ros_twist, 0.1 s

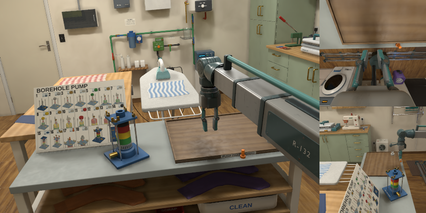R 729 118 135, 0 1 -100, 1 -100 -1, 25. Camera -205 356 581, 94 -5 -35, -9 -99 -8

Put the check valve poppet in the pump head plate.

twist: {linear: {x: -0.044, y: -0.216, z: -0.097}, angular: {x: 0.00, y: 0.02, z: 0.84}}
gripper: {position: 0.025}
